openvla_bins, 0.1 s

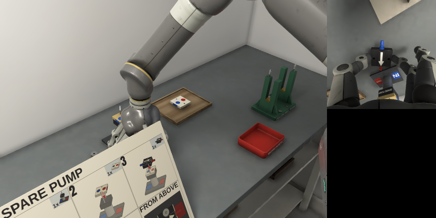R -68 130 1105, -2 82 57, -98 11 -19, 53, tips 0 -40 176, 30 96 176, 0 36 178, -30 95 177. Base. Camera 803, 3 -82 -57

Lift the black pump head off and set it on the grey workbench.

129 134 132 128 128 128 64 128 128 128 128 128 128 128 128 128 128 128 128 128 128 128
